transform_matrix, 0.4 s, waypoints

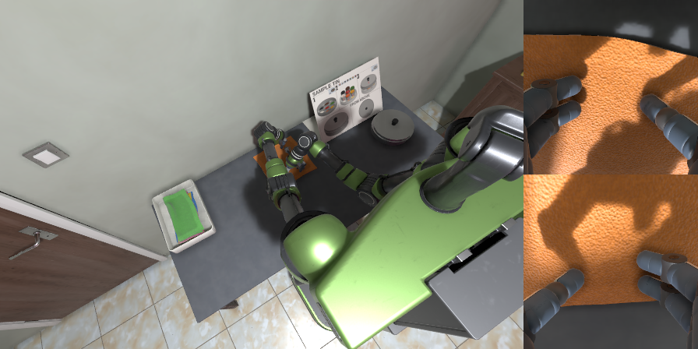R 529 -25 802, 0 -1 -100, 6 -100 1, 44, tips 0 -31 145, 12 30 146, -12 30 146. L 695 -17 803, 5 3 -100, 5 -100 -3, 49, tips 0 34 146, 12 -32 147, -12 -32 147. Base. Camera 19 320 1980, 44 -15 -89, -49 -87 -10
right matrix: 0.998 0.058 0.000 0.529 0.058 -0.998 -0.010 -0.025 -0.001 0.010 -1.000 0.802; gripper: 0.044; thumb: 0.000 -0.031 0.145; index: 0.012 0.030 0.146; middle: -0.012 0.030 0.146
left matrix: 0.997 0.052 0.050 0.695 0.051 -0.998 0.035 -0.017 0.051 -0.032 -0.998 0.803; gripper: 0.049; thumb: 0.000 0.034 0.146; index: 0.012 -0.032 0.147; middle: -0.012 -0.032 0.147
base: 0.000 0.000 0.000

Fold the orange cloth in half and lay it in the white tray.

right matrix: 0.998 0.058 0.001 0.529 0.058 -0.998 -0.009 -0.025 0.001 0.009 -1.000 0.798
left matrix: 0.997 0.053 0.052 0.694 0.051 -0.998 0.036 -0.017 0.054 -0.034 -0.998 0.798; index: 0.012 -0.033 0.147; middle: -0.012 -0.033 0.147
